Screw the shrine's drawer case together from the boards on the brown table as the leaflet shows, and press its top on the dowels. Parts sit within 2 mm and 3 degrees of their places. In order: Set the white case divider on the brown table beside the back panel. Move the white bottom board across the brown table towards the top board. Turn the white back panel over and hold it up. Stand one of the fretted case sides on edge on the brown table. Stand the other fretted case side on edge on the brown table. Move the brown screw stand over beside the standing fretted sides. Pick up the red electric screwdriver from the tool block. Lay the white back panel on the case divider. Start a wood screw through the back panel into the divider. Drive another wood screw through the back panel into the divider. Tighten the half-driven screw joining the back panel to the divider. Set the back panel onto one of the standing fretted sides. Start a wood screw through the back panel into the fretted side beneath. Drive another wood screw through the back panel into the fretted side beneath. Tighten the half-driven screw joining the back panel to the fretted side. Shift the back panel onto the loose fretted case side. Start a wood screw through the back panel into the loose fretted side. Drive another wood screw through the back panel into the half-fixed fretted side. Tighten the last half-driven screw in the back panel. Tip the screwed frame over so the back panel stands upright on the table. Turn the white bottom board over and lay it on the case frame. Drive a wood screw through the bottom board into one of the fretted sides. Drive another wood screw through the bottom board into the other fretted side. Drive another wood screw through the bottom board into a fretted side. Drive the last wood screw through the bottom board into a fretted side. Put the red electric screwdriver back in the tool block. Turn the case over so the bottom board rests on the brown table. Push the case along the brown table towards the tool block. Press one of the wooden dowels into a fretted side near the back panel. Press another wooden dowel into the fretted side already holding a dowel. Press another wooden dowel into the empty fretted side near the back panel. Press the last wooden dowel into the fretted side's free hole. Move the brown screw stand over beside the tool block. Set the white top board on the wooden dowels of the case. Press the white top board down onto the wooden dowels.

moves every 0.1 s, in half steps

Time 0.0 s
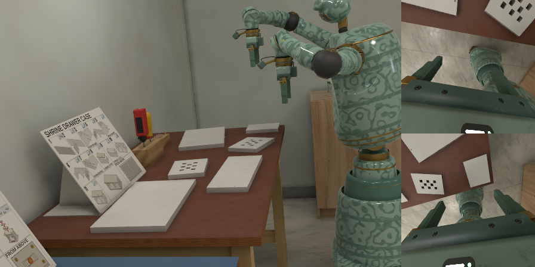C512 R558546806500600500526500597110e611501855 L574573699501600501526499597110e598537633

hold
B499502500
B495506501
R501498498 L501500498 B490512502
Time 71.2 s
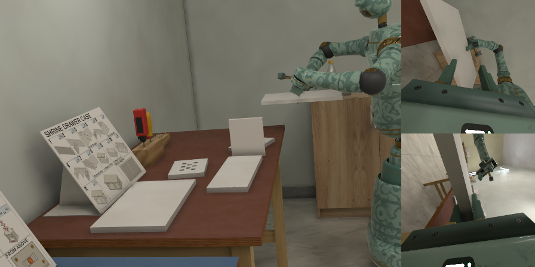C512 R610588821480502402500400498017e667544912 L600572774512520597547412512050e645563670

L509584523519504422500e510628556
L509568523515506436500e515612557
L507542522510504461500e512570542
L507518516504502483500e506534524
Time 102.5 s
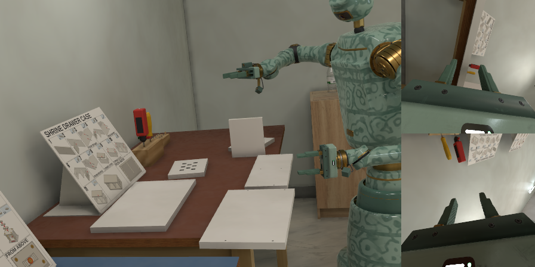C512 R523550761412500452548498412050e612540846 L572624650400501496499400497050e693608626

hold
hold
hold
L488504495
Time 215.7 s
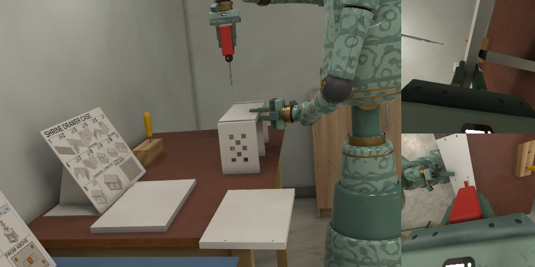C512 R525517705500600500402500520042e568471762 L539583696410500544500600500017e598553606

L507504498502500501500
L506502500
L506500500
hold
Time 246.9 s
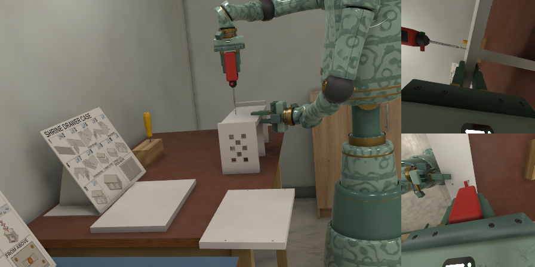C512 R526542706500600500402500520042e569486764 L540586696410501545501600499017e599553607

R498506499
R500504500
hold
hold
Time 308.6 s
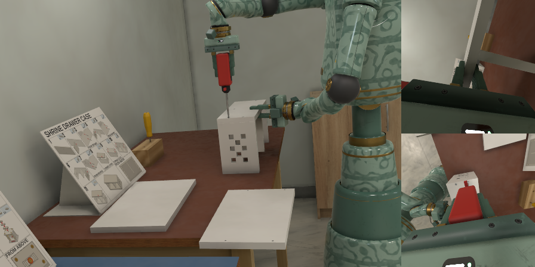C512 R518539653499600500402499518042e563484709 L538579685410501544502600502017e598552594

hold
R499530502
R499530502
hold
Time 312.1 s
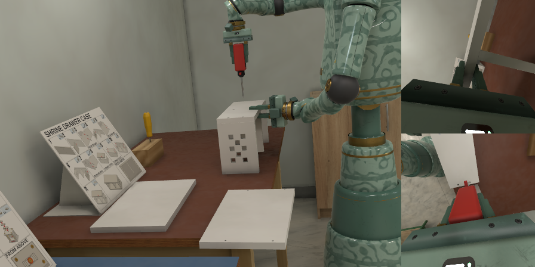C512 R537536738499600500402500520042e587482787 L538579685410501543501600501017e599552594

R532498629
R532496629
R532498627
R530506620
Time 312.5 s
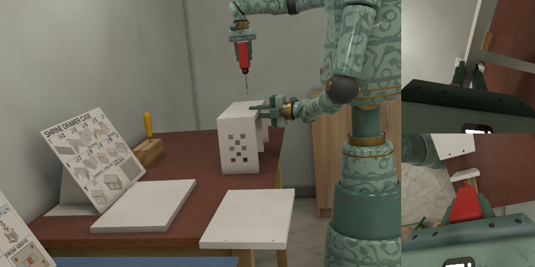C512 R543536765499600500402500520042e605483799 L538579685410501543501600501017e599552594

R528520613
R525550594 L501498498
R520578575
R515600560
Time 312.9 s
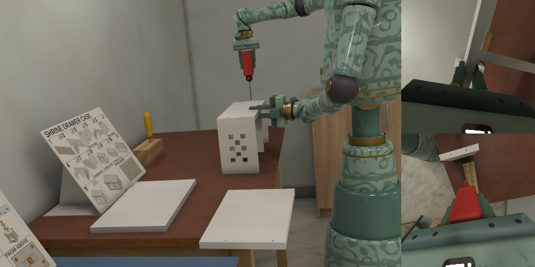C512 R548549784500600500402500520042e617486803 L538579685410501543501600501017e599552594

R513608550
R512604539 L500496497
R509590529
R504562514
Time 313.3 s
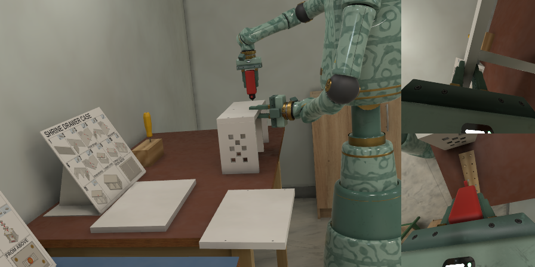C512 R550570792500600500402500521042e618492803 L538579685410501543501600501017e599552594

R502536501
R500514497
hold
L500496500
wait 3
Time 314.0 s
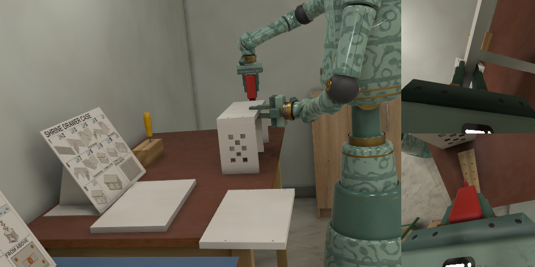C512 R549573792499600500402499521042e618494802 L538579685410501543501600501017e599552594

R500496497
hold
hold
hold
R501506498
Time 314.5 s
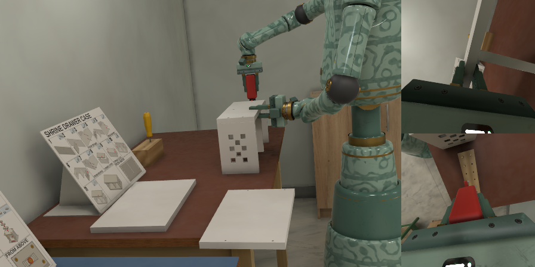C512 R549573791499600500402499521042e617494802 L538579685410501543501600501017e599552594

R501514498
R501518498
R498516499
hold
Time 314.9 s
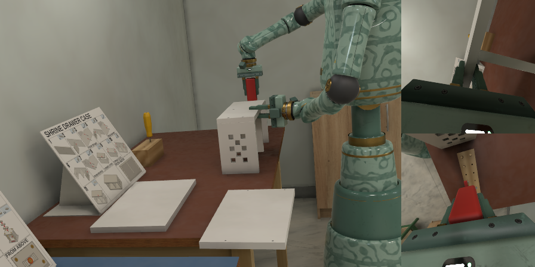C512 R549577791499600500402499521042e617496802 L538579685410501543501600501017e599552594

R501500498
hold
hold
hold
R500500500
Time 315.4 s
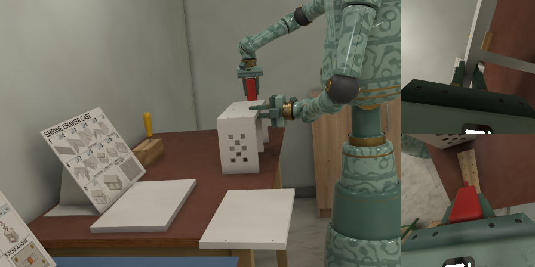C512 R549577791499600500402499521042e617496802 L538579685410501543501600501017e599552594

R501504498
R501504498 L501498498
R501504498
hold
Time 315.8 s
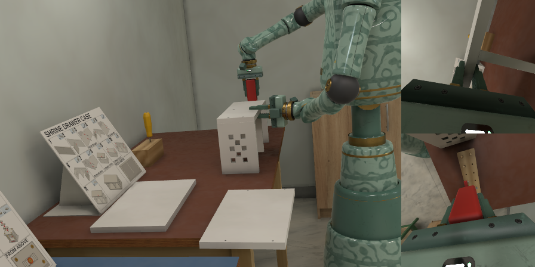C512 R549578791499600500402499521042e616496801 L538579685410501543501600501017e599552594

R501502498
hold
hold
R498502499 L500496500
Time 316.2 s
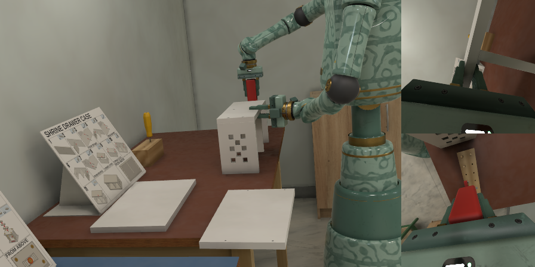C512 R549578791499600500402499521042e616496801 L538579685410501543501600501017e599552594

hold
hold
hold
hold
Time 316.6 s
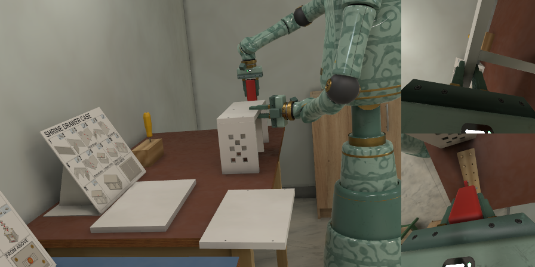C512 R549578791500600500402500521042e616497801 L538579685410501543501600501017e599552594

hold
R501492498 L500490497
R501478498 L500484497509500502500
R500450500 L501476498505500504500
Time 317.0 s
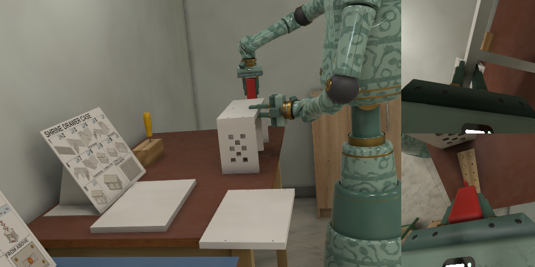C512 R549576791500600500402500521042e617496802 L538578685410500543502600503017e599552594

R500430497 L503476500500500506500
R498418487 L501480498
R494414476
R488412458 L500490500
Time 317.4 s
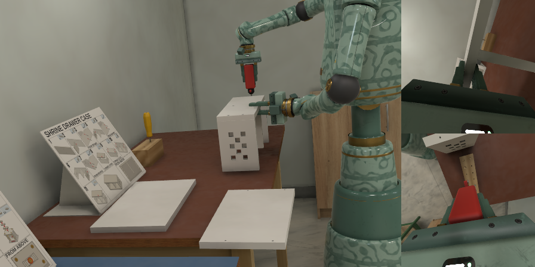C512 R548559788499600500402499521042e619491803 L538576685410500543501600503017e599552593

R484410442
R480410431
R478408427
R478408427
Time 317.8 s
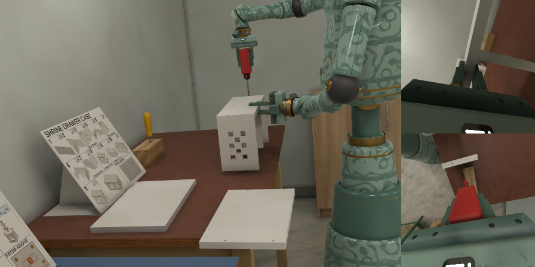C512 R544541774499600500402499521042e613486802 L538575685410500543501600503017e599552593

R478410427
R479412429
R480418433
R486436449
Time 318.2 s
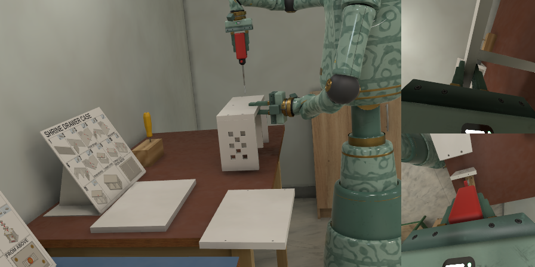C512 R540524760500600500402499520042e603480798 L538575685410500543501600503017e599552593

R492458467
R497478485
hold
hold
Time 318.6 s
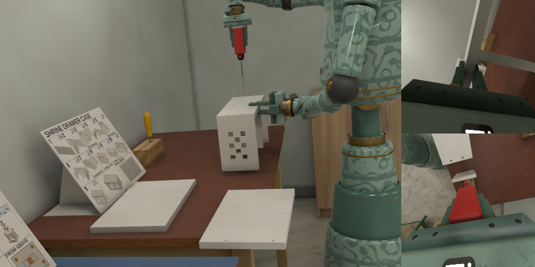C512 R539520758500600500402500520042e599477796 L538575685410500543501600503017e599552593

hold
hold
hold
hold
R506496500
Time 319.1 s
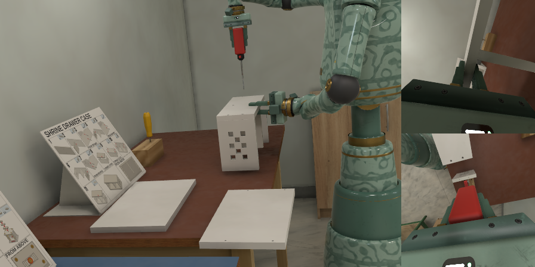C512 R539520758500600500402500520042e599477796 L538575685410500543501600503017e599552593

hold
hold
hold
L502494507
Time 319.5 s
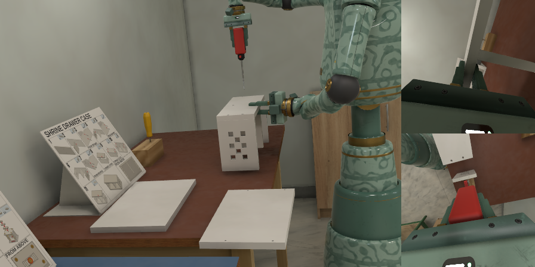C512 R539520758500600500402500520042e600477796 L538575685410500543501600503017e599552593

L506494518
L507494535498500506500
L511494549
L512492557498500506500
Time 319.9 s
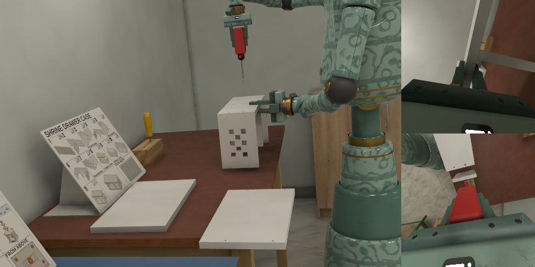C512 R539520758500600500402500520042e600477796 L539575693410500543500600501017e599553600

L512492560
L510492556498500506500
L510494550e494498547
L509496536
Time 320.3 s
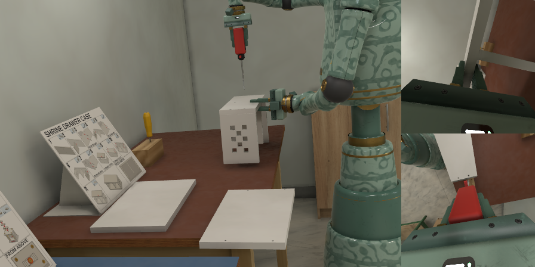C512 R539520758500600500402500520042e600477796 L541576705409500542499600499017e600554611

L506496521499502504500
L502496507
hold
hold
L503494500
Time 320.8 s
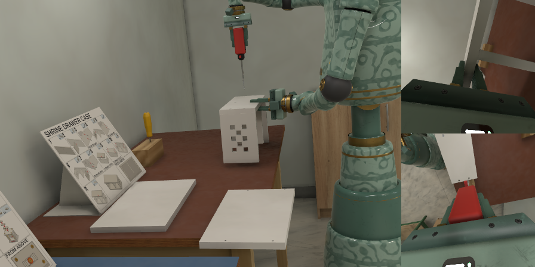C512 R539520758500600500402500520042e600477796 L541576707410500543499600498017e599554614

hold
L503498500
L501502498
L501502498
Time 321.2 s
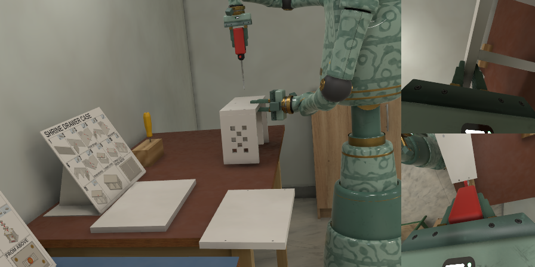C512 R539520758500600500402500520042e600477796 L541577707410500543499600498017e599554614

L501500498500500503500
L503498500
hold
L501494498
hold
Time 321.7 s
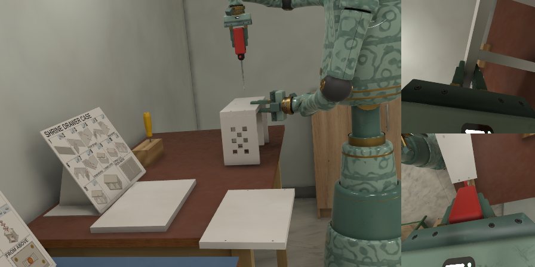C512 R539520758500600500402500520042e600477796 L541578707410501543500600498017e600554615

L501496498
L501502498500500503500
L501508498497500500500
L501512498493500499500
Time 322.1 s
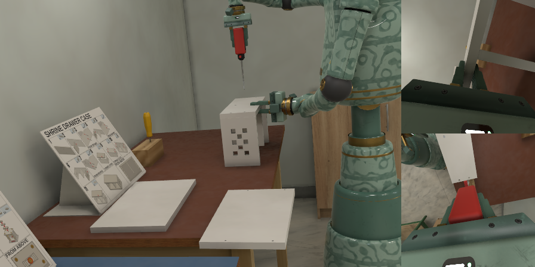C512 R539520758500600500402500520042e600477796 L541579707410501543501600500017e600554615

L501516498490498497500
R500498500 L501522498
L501524498
hold
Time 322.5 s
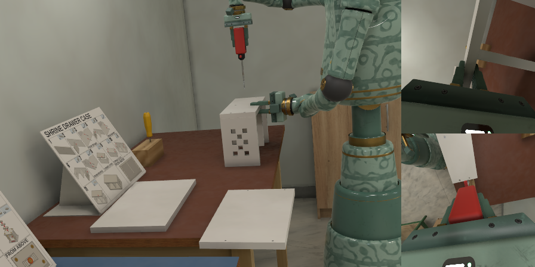C512 R540520757499600500402499520042e600477796 L541579707410501543501600499017e600553615

hold
hold
R495514503
R489530507
R491534508 L501522498
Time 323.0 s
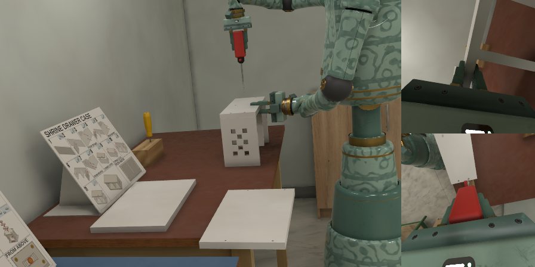C512 R539524758500600500402500520042e599479796 L541579707410501543501600499017e600554615

R495528506
R497516503
hold
hold
hold
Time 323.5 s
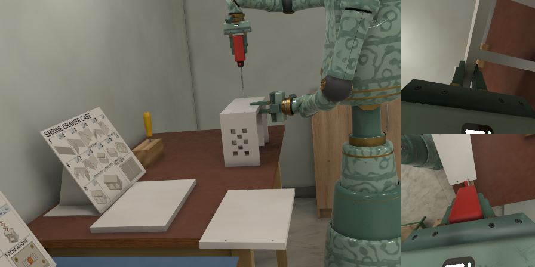C512 R538528758499600500402499520042e599481796 L541579707410501543501600499017e600554615

hold
R497498503
R496498505
hold
hold
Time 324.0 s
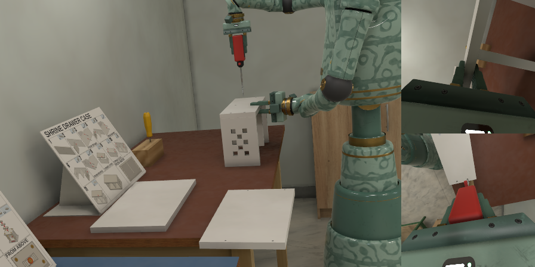C512 R538528758499600500402499520042e599481796 L541579707410501543501600499017e600554615

R499500502
R500502500
R501506498
R501508498
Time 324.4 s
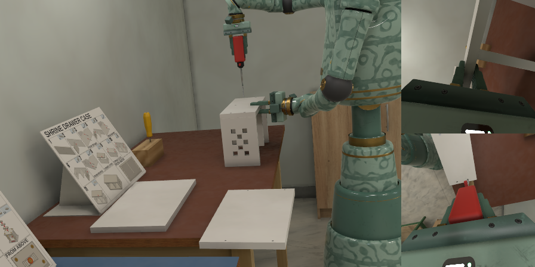C512 R538529758499600500402499520042e599481796 L541579707410501543501600499017e600554615

R500510500
R499510502
R499510502
R499510502
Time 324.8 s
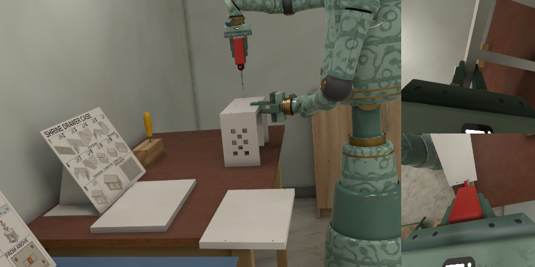C512 R538531758500600500402500520042e600483796 L541579707410501543501600499017e600554615

R499510502
R499508502
R499508502
R499510502
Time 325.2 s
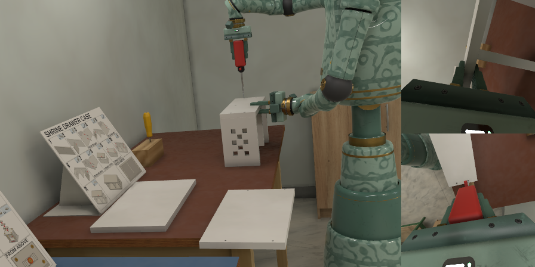C512 R538533758500600500402499520042e600484796 L541579707410501543501600499017e600554615

R499510502
R499510502
R499510502
R499498502
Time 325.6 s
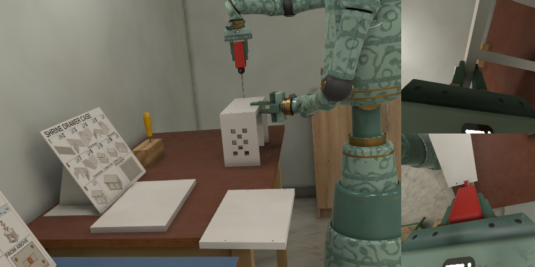C512 R538534758500600500402500520042e600484796 L541579707410501543501600499017e600553615

hold
hold
hold
hold
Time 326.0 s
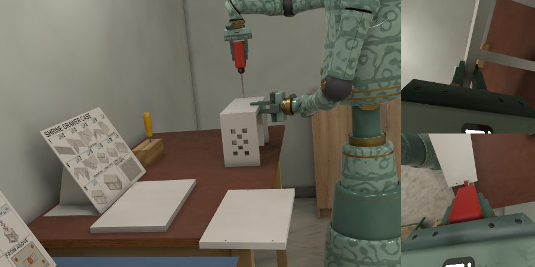C512 R538534758499600500402499520042e600484796 L541579707410501543501600499017e600554615

hold
R499502502
R499508502
R499514502
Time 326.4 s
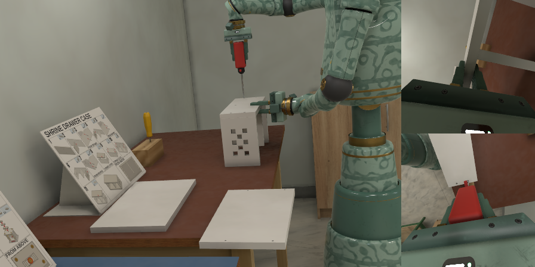C512 R538534758500600500402499520042e600484796 L541579707410501543501600499017e600554615

R499520502
R499526502
R500530503
L501524498
